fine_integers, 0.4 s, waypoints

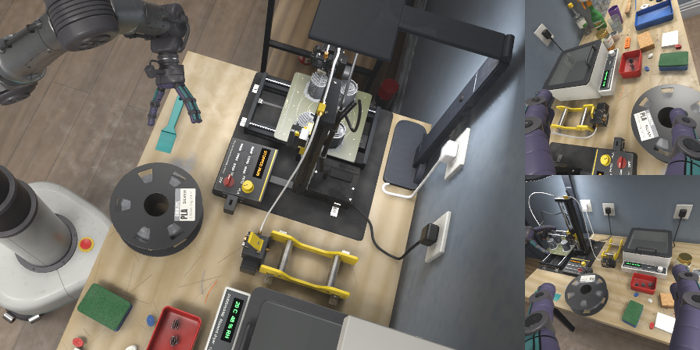R 256 9 475, 38 85 -36, 91 -42 -2, 83, tips 0 -50 96, 8 49 97, -8 49 97. L 183 413 317, 82 -32 -47, -54 -69 -48, 83, tips 0 50 96, 8 -49 97, -8 -49 97. Camera 638 291 1198, -30 23 -93, 46 88 7
25587,878,47456,-18423,-11631,-12403,8320,0,-4983,9610,760,4898,9687,-760,4898,9687,18255,41310,31720,-23186,11869,-15655,8320,0,5004,9598,760,-4936,9670,-760,-4936,9670

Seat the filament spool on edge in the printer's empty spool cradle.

25597,882,47463,-18422,-11630,-12403,8320,0,-4982,9610,760,4898,9687,-760,4898,9687,23370,39649,23899,-19097,14667,-13318,8320,0,5004,9598,760,-4936,9670,-760,-4936,9669
